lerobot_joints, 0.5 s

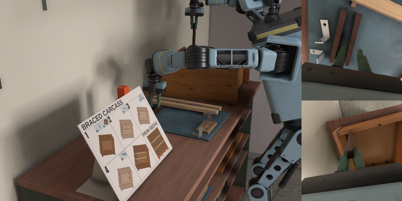R joints 148 45 -126 58 -64 97 101, 561 -463 343, 2 0 -100, -100 9 -2, 13. L joints 115 28 -113 70 -78 72 -54, 600 221 70, 0 -1 -100, -100 6 0, 29. Torso joints 460. Base. Camera 44 1826 750, 32 -88 -36, -94 -33 -2
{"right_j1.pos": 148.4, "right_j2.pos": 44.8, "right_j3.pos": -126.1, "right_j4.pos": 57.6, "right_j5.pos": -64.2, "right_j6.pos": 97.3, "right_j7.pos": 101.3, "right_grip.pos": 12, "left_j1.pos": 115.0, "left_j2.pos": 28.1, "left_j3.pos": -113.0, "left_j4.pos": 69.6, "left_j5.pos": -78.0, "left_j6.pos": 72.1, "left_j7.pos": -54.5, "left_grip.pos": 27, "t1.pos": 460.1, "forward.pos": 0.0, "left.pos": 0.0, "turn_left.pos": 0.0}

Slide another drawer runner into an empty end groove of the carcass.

{"right_j1.pos": 147.2, "right_j2.pos": 45.7, "right_j3.pos": -123.2, "right_j4.pos": 58.0, "right_j5.pos": -66.4, "right_j6.pos": 98.3, "right_j7.pos": 101.8, "right_grip.pos": 0, "left_j1.pos": 110.3, "left_j2.pos": 26.6, "left_j3.pos": -113.9, "left_j4.pos": 66.8, "left_j5.pos": -80.1, "left_j6.pos": 68.2, "left_j7.pos": -54.8, "left_grip.pos": 27, "t1.pos": 460.8, "forward.pos": 0.1, "left.pos": 0.1, "turn_left.pos": 0.0}
